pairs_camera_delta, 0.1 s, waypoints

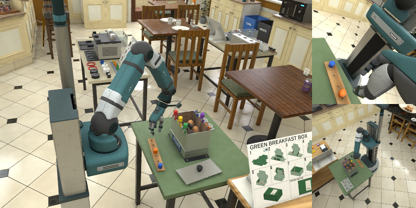R 3 150 1477, 2 90 44, -72 32 -62, 18, tips 15 24 124, 15 71 126, 7 43 74. Base. Camera 1033, 5 -86 -51

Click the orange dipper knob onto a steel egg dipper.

position x=-4 y=+63 z=+37 rotation rx=+0.1 ry=+4.4 rz=-0.8 grip=+1 thumb thumb_x=+0 thumb_y=+0 thumb_z=+0 index index_x=+0 index_y=+0 index_z=+0 middle middle_x=+0 middle_y=+0 middle_z=-1 | base forward=+0 left=+0 turn_left=+0.0
